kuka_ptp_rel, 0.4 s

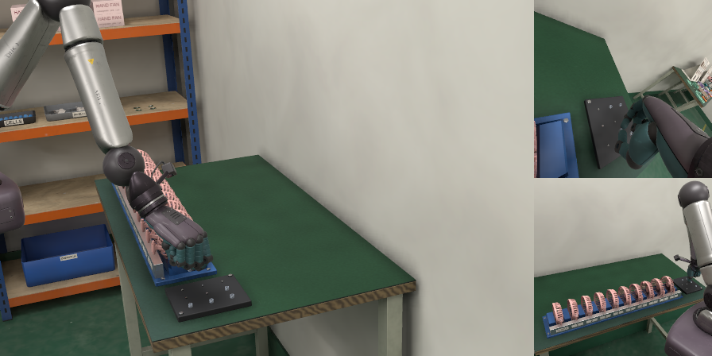R joints 24 44 -33 119 -32 -16 57, 337 -379 835, 0 0 -100, 41 -91 0, 0, tips 17 36 106, 19 53 108, 6 44 68, -9 41 61, -21 39 55. Torso joints 677. Base. Camera -249 -1376 1408, 58 74 -32, 77 -63 -5

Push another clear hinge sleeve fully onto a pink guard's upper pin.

PTP_REL {A1 -22.43, A2 -7.03, A3 -9.83, A4 10.45, A5 11.68, A6 4.57, A7 -1.99}
